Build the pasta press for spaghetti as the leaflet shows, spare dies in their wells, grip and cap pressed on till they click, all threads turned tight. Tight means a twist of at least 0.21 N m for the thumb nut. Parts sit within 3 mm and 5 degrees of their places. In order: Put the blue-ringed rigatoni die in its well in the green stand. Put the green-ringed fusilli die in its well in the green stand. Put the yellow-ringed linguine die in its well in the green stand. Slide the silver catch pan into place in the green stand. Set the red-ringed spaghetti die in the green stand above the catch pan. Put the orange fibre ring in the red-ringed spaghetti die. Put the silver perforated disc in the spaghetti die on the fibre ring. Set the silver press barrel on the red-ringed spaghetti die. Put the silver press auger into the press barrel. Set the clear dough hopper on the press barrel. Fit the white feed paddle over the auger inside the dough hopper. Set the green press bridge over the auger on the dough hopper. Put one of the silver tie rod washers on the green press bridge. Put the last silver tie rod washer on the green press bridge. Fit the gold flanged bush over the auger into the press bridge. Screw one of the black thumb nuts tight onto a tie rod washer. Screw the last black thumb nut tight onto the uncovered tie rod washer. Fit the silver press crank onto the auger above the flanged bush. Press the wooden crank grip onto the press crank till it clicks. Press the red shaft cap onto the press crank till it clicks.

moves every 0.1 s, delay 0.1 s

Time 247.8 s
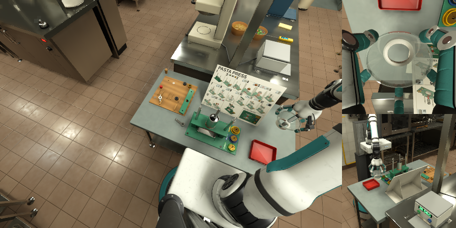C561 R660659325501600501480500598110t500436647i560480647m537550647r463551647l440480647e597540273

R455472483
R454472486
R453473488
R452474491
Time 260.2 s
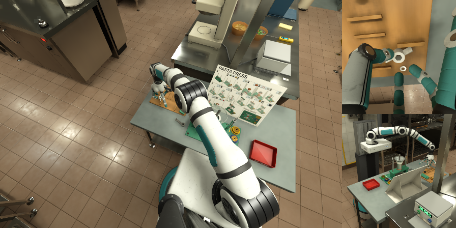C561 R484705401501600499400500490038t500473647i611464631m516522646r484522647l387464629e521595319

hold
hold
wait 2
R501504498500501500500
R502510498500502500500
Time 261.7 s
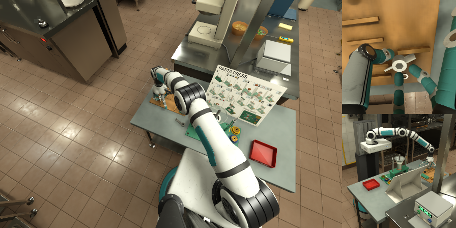C561 R484711402500600500400500492033t500475647i610464632m515520647r486520647l387464629e521600319

Rt500505500i503499497m497496500r503496500
Rt500505500m497496500r503496500
Rt500505500m497496500r503496500
Rt500505500m497496500r503495500
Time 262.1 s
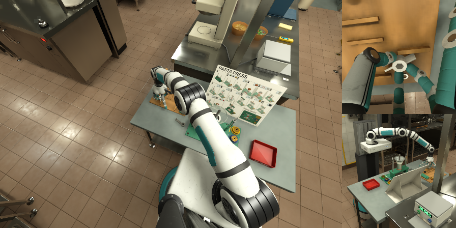C561 R484711402500600500400500492024t500481647i609465632m512517647r488516647l387464629e521600319

Rt500501499m499499499r501499499
Rt500505497i502499498m497496497r503496497l502500502
Rt500508495i499500501m496494496r504494496l505501505
Rt500509495i496501504m495493496r505494496l506502505
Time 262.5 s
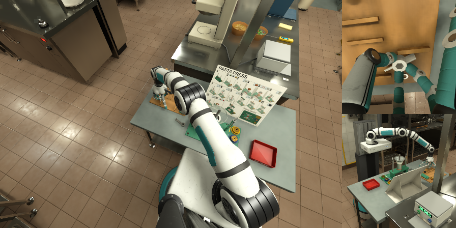C561 R484711402500600500400500492021t500481647i610464632m511516647r489515647l388463629e521600319

Ri494502505l506502505
R500493498t500507497i493502505m496494497r504495497l506502505
R501483498t500505498i494502504m497495498r503496498l506502505
R505471495501503500500i496501503l506502505
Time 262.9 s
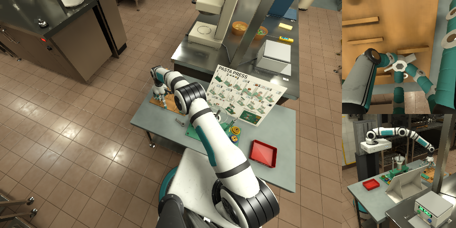C561 R484710401500600500400500492020t500482646i603467638m511516647r489514646l395466636e521599319

R512462490500508500500t500506497i495502503m497495497r503497498l506502504
R519458485500513500500i495502503l503501502
R525458480500517500500i497501502
R528460477500518500500t500507496i496501502m496494497r504496497l503501502
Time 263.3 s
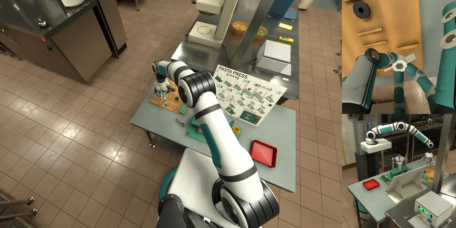C561 R491692396500600501401500510021t500482646i597469642m511516647r489514647l401468640e526576314

R529463477499519500500t500508496r504495497
R529467477499519500500m496493496
R528469478499519499500i497501501
R529469478499519499500i497501501
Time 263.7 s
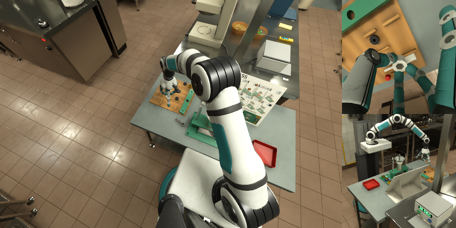C561 R502679387499600501406499534020t500482646i593470643m511516647r490514646l404469642e531562308

R529470477499519500500i497501501
R529472477499520500500
R529473477500520500500
R528473477500519500500
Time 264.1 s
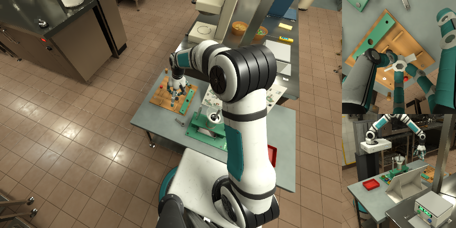C561 R515666377499600501422499563020t500482646i590471645m511515646r489514646l404469642e540545296

R528474477499519500500
R528475478499519499500
R529476478499519499500
R529476477500519500500
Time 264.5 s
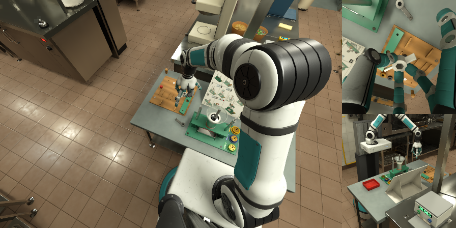C561 R525657369500600501440499580020t500482646i590471645m511515646r489514646l404469642e545538287

R529477477500519500500
R529478477499519500500
R528479477499519500500
R528480478500519500500
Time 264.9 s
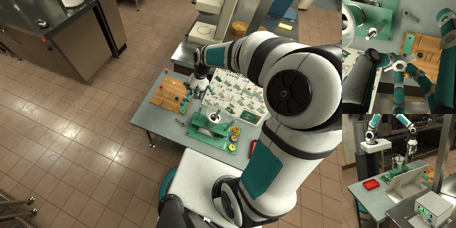C561 R538647359499600500465499594020t500482646i590471645m511515646r489514646l404469642e551530275

R529480477500519499500
R529481477499519499500
R529483477499519500500
R528485478500519500500
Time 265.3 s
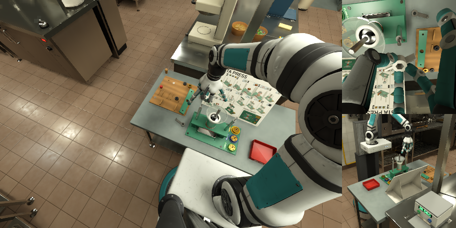C561 R549639350500600500493500600020t500482646i590471645m511515646r489514646l404469642e555526263

R528486478500519500500
R528490478499518500500
R527495478499517500500
R522502482500514499500
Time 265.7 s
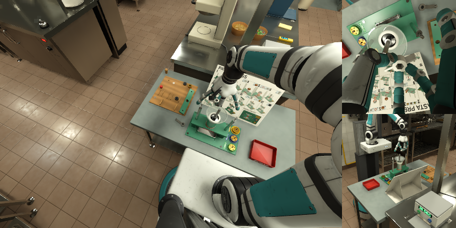C561 R562635340499600500524500597020t500482646i590471645m511515646r489514646l404469642e557523250

R514508489500510499500
R508510494500505500500
R504506497500502500500i499500501m496492496r505495497
R502502498
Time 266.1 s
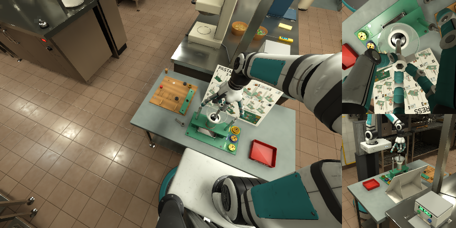C561 R566638336499600501533500594020t500482646i590471645m511515646r490514646l404469642e557523249

hold
hold
hold
R501505498500498500500
R502510498500497501500
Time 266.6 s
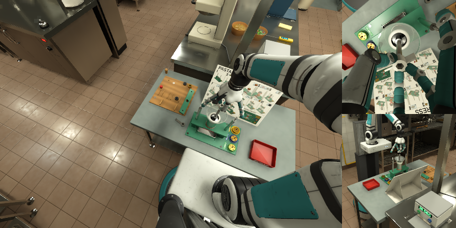C561 R567638336500600500534500594020t500482646i589471645m512515646r490514646l404469642e557523249

R502511499
R501509499500499500500
R500507499
R501506499
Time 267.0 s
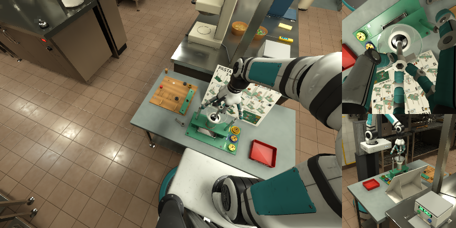C561 R567643336499600500531500595020t500482646i589471645m512515646r490514646l404469642e558523252

hold
hold
hold
R500509499
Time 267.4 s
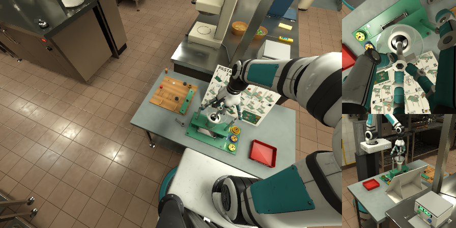C561 R567644336499600500531500595020t500482646i589471645m512515646r490514646l404469642e558524253

R500519499
R500525499
R501525499
R501525499
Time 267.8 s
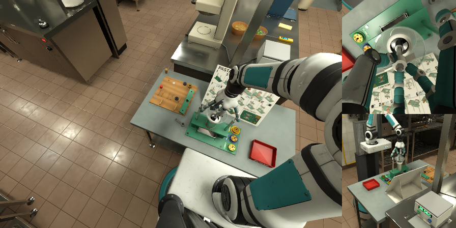C561 R567651336499600500531500595020t500482646i589471645m512515646r490514646l404469642e558524258

R501524498
R500519498
R500513499
R501506499
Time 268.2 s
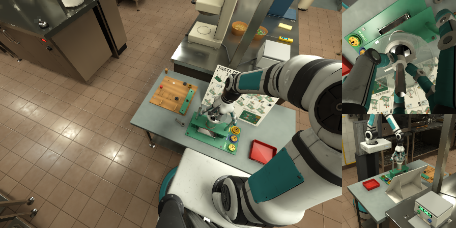C561 R567662336499600500531500595020t500482646i589471645m512515646r490514646l404469642e559527266

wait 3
Rt500504498m497497498r502498499
Rt500499500m500499500r500499500
Rm500501500r500501500
Rm501501500r499501500
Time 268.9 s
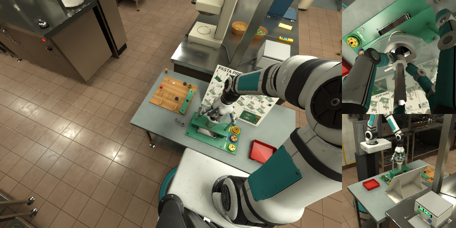C561 R567663336499600500531500595022t500480647i589471645m512516647r490514647l404469642e559527266

Rt500499500
Rm501501500r499501500
Rt500495500i502500499m503504500r497504500l499500499
Rt500492500i512496493m505507500r494508500l491497494
Rt500489500i516495490m506509500r493510500l490497493
Rt500489500i516495489m506510500r492510500l490497493
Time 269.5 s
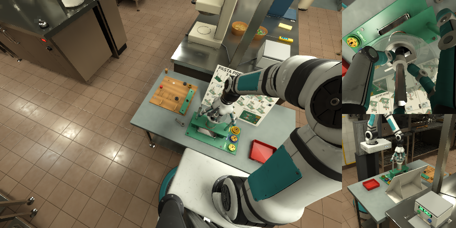C561 R567663336499600500531500595035t500474647i595469642m516521646r486520646l399467639e559527266

Rt500490500i512496491m506509500r493510500l495498496
Rt500493500i509497493r494508500l496499497
Rt500492501m505507501r493509501l496499496
Rt500492501i504499497m505507501r492510502l496499496
